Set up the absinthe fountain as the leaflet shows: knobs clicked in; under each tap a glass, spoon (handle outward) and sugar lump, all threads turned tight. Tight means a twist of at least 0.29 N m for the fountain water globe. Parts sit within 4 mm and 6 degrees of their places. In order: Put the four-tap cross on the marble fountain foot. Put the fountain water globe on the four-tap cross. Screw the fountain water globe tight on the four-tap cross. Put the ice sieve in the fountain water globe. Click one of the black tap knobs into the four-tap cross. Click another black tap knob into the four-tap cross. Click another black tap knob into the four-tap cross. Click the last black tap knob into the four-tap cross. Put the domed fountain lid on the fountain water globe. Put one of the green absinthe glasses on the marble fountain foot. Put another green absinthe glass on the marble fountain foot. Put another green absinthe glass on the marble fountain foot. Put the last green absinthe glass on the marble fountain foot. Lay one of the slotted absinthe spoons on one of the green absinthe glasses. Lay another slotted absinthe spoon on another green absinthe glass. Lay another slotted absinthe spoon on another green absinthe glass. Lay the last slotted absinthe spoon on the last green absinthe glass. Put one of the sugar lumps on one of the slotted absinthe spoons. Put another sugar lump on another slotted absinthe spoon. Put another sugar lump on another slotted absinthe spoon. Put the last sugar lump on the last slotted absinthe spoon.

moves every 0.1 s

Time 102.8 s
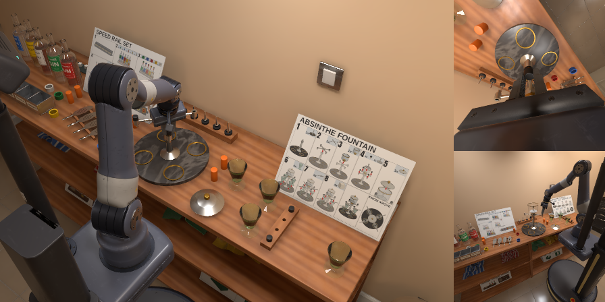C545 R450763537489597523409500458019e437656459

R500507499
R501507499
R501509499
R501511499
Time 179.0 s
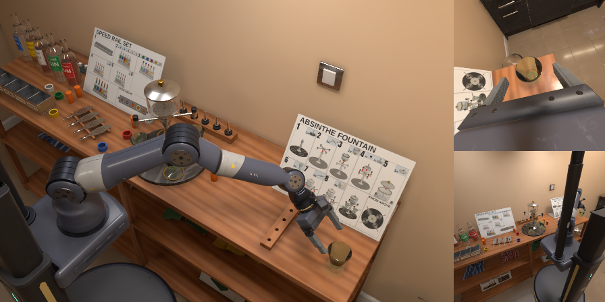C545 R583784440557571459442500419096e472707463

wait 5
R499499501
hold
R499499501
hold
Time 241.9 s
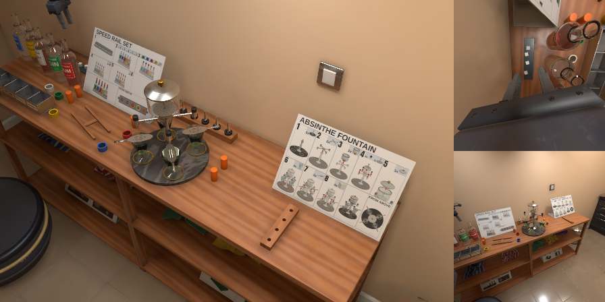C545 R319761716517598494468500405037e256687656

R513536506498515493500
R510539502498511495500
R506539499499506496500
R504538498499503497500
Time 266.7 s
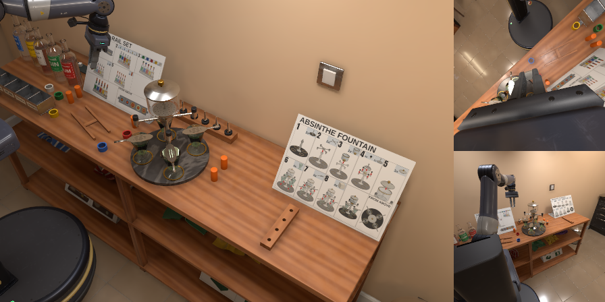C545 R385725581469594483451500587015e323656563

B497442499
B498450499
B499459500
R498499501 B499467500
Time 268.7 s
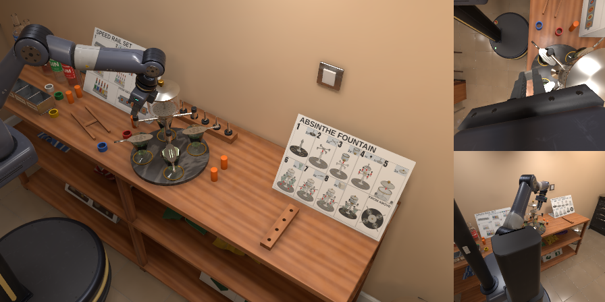C545 R426742537461591514534500594015e365671529

R530533465501536501500
R531535468501536501500
R530539477501535501500
R528543488502534501500
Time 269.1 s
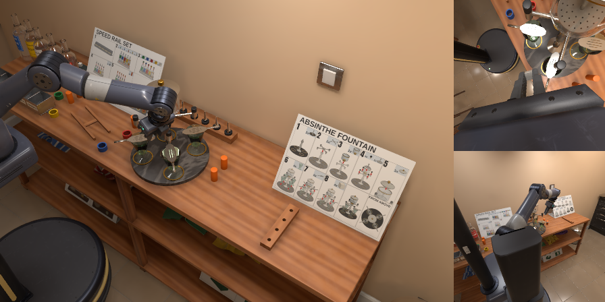C545 R440759525471590534577501563015e374685517

R527548500502533500500
R525549510502530500500
R519544515501524500500
R512533514501517499500
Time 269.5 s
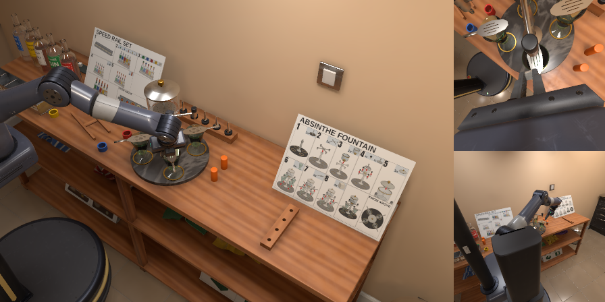C545 R450779528486588545596501527015e380696513

R506521512500510499500
R501513509500504499500
R499507506500501499500
R498503504
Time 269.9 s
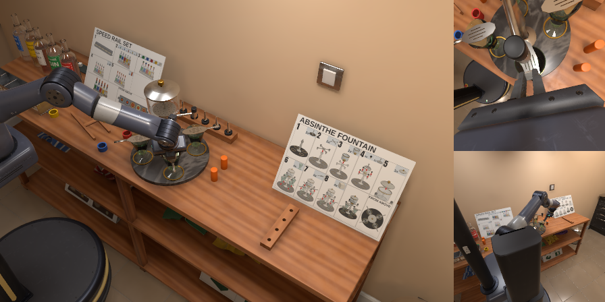C545 R451784532490588546598500521015e380698514

R499500502500500500500
hold
hold
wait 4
R498499501
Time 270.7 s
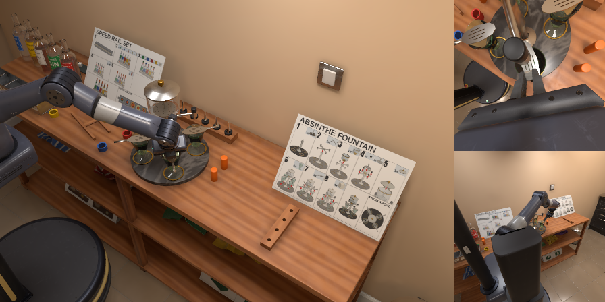C545 R451784532490588546598500521015e381698515

hold
hold
hold
R499500502
R499500505
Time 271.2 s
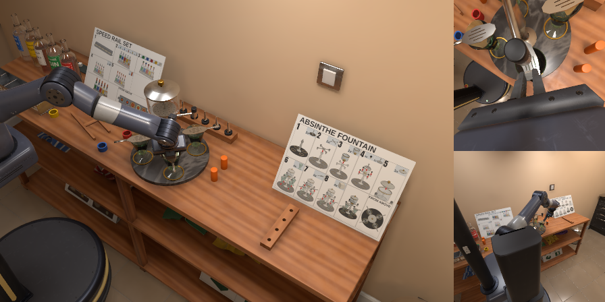C545 R451785532490588546598500521015e380698515

R499500507
R499499508500499500500
R499500509
R499500509
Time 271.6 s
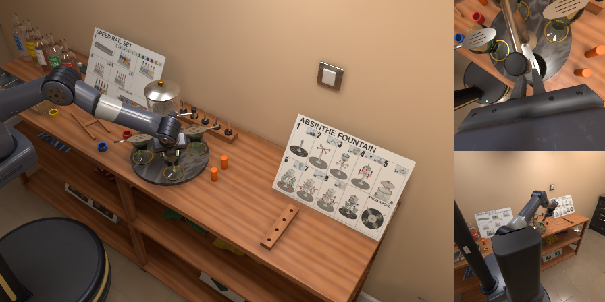C545 R451785536490588546598500522015e381698517

R499500508
R499500507
R499501505
R499501503
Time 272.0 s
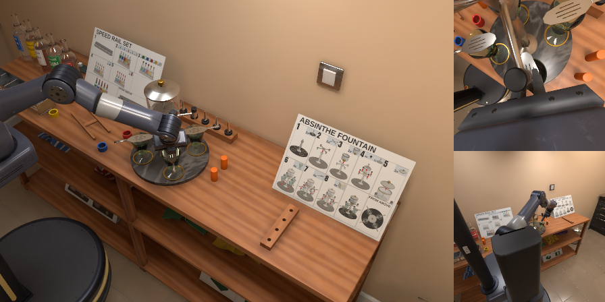C545 R451785539490588546598500522015e381698518

hold
R499499501500499500512
hold
hold
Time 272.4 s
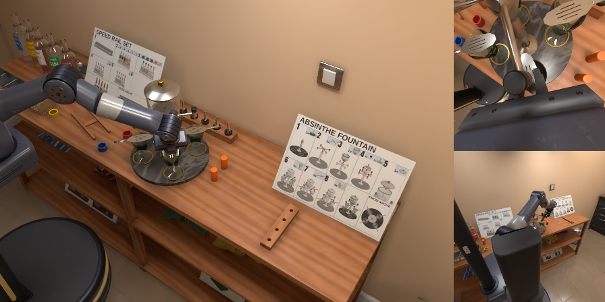C545 R451786539489588546597500523026e381698518

hold
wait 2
R499500500500501500500
R499502501
R499502501500501499500
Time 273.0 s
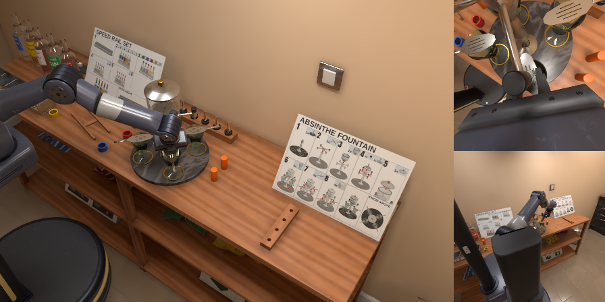C545 R451786539489588546598500522027e381698518

R499501501
R499500500
hold
R499499500500500500484
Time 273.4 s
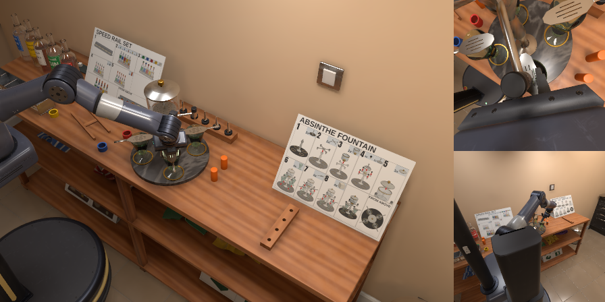C545 R451787539490588546598500521027e381698519

hold
hold
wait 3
R499500500500500500495
hold
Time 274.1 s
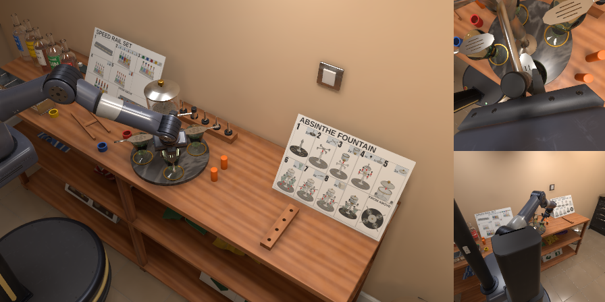C545 R451787539490588546598500521015e381698519

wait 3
R499499499
R499498499
R500498498
R500499498
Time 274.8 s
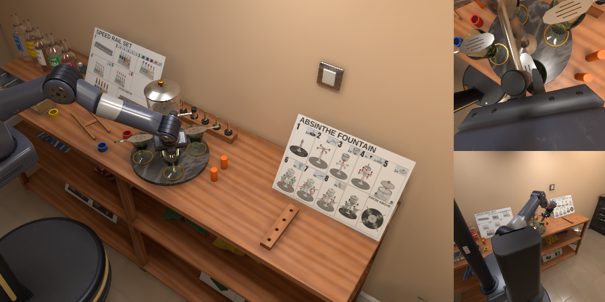C545 R451786539490588546598500521015e381698518

hold
R499500499
hold
R499499500500500500512
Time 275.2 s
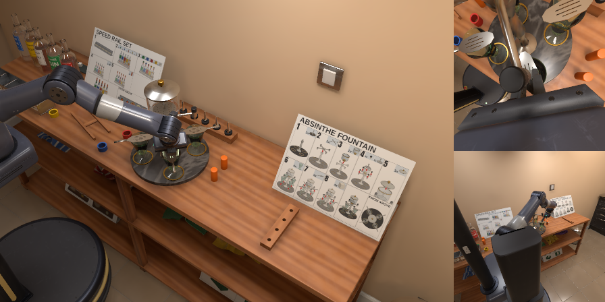C545 R451787538490588546598500521016e381698518

hold
hold
hold
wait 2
R500492496
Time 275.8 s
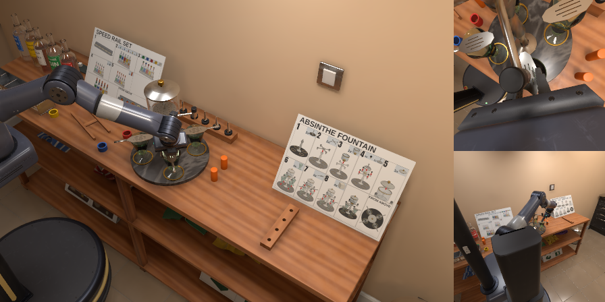C545 R451786538490588546598500521027e381698518

R501483491
R499475484498500499500
R495472478495499499503
R489468471491496498500
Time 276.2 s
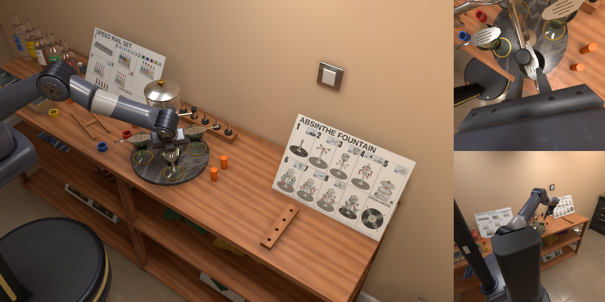C545 R451776530491591541597500523030e379693516

R484466465488495497503
R479464458485494496500
R475464454482492495500
R473464460482492495500
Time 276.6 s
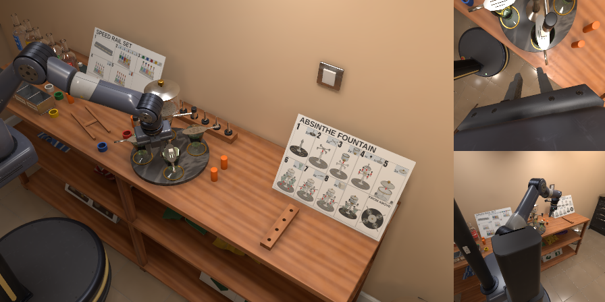C545 R441760512495598518595499532033e368676514

R473466471485492496503
R474472493491493497500
R474477514496494498500
R474482536500494501500
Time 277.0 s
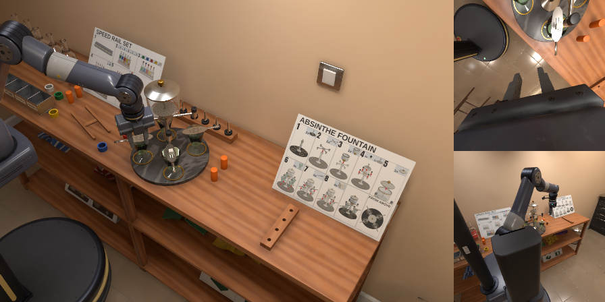C545 R430749512498600507591499542036e355662517

R474485552504494503500
R475487559507495504500
R475488560507496504500
R474488560507495504500
